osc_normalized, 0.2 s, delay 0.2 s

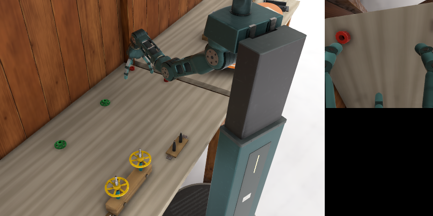R 676 20 858, -1 0 -100, -98 21 1, 148, tips 0 -85 152, 73 42 152, -73 42 152. Base. Camera -664 793 1855, 63 -45 -63, -57 -82 1

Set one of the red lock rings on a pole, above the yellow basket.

[0.000, 0.000, 0.000, 0.000, 0.000, 0.000, -1.00, 0.000, 0.000, 0.000, 0.000, 0.000, 0.000, 0.000, 0.000, 0.000, 0.000, 0.000, 0.000]
